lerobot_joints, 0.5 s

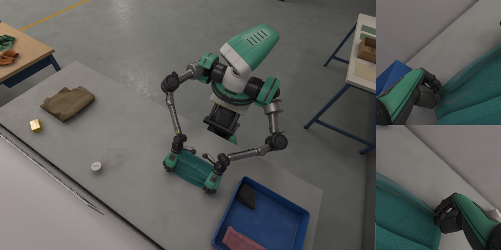R joints 105 24 -123 78 64 -44 74, 639 -95 17, -1 0 -100, 100 0 -1, 2, tips 16 43 122, 21 61 125, 4 59 125, -12 54 121, -28 57 109. L joints 68 36 -71 85 35 -62 54, 635 141 15, 5 0 -100, -100 0 -5, 1, tips 16 -43 122, 21 -59 125, 4 -58 124, -12 -55 122, -27 -56 109. Torso joints 241. Base. Camera 1018 168 1161, -51 -25 -82, -50 86 5
{"right_j1.pos": 104.5, "right_j2.pos": 23.7, "right_j3.pos": -122.7, "right_j4.pos": 78.4, "right_j5.pos": 63.7, "right_j6.pos": -44.3, "right_j7.pos": 74.1, "right_grip.pos": 2, "right_thumb_x.pos": 16.4, "right_thumb_y.pos": 43.0, "right_thumb_z.pos": 121.9, "right_index_x.pos": 20.7, "right_index_y.pos": 60.7, "right_index_z.pos": 125.5, "right_middle_x.pos": 3.9, "right_middle_y.pos": 58.7, "right_middle_z.pos": 124.7, "right_ring_x.pos": -12.4, "right_ring_y.pos": 54.1, "right_ring_z.pos": 121.5, "right_little_x.pos": -27.6, "right_little_y.pos": 56.9, "right_little_z.pos": 109.3, "left_j1.pos": 68.0, "left_j2.pos": 36.1, "left_j3.pos": -71.1, "left_j4.pos": 85.2, "left_j5.pos": 35.4, "left_j6.pos": -62.2, "left_j7.pos": 53.8, "left_grip.pos": 1, "left_thumb_x.pos": 16.4, "left_thumb_y.pos": -42.9, "left_thumb_z.pos": 121.8, "left_index_x.pos": 21.1, "left_index_y.pos": -59.2, "left_index_z.pos": 125.2, "left_middle_x.pos": 4.2, "left_middle_y.pos": -58.3, "left_middle_z.pos": 124.4, "left_ring_x.pos": -12.5, "left_ring_y.pos": -54.7, "left_ring_z.pos": 121.8, "left_little_x.pos": -27.4, "left_little_y.pos": -56.4, "left_little_z.pos": 109.3, "t1.pos": 240.9, "forward.pos": 0.0, "left.pos": 0.0, "turn_left.pos": 0.0}

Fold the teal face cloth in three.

{"right_j1.pos": 105.2, "right_j2.pos": 24.8, "right_j3.pos": -123.0, "right_j4.pos": 80.8, "right_j5.pos": 60.7, "right_j6.pos": -44.6, "right_j7.pos": 76.8, "right_grip.pos": 0, "right_thumb_x.pos": 16.5, "right_thumb_y.pos": 51.2, "right_thumb_z.pos": 118.5, "right_index_x.pos": 20.0, "right_index_y.pos": 51.6, "right_index_z.pos": 122.3, "right_middle_x.pos": 4.3, "right_middle_y.pos": 55.3, "right_middle_z.pos": 123.8, "right_ring_x.pos": -12.4, "right_ring_y.pos": 54.0, "right_ring_z.pos": 121.5, "right_little_x.pos": -27.7, "right_little_y.pos": 57.7, "right_little_z.pos": 109.3, "left_j1.pos": 68.0, "left_j2.pos": 36.5, "left_j3.pos": -70.8, "left_j4.pos": 86.4, "left_j5.pos": 35.1, "left_j6.pos": -62.9, "left_j7.pos": 54.5, "left_grip.pos": 0, "left_thumb_x.pos": 16.4, "left_thumb_y.pos": -51.6, "left_thumb_z.pos": 118.7, "left_index_x.pos": 20.6, "left_index_y.pos": -50.4, "left_index_z.pos": 122.1, "left_middle_x.pos": 4.2, "left_middle_y.pos": -55.7, "left_middle_z.pos": 123.4, "left_ring_x.pos": -12.5, "left_ring_y.pos": -53.7, "left_ring_z.pos": 121.8, "left_little_x.pos": -27.4, "left_little_y.pos": -57.0, "left_little_z.pos": 109.3, "t1.pos": 240.5, "forward.pos": -0.2, "left.pos": 0.0, "turn_left.pos": 0.0}
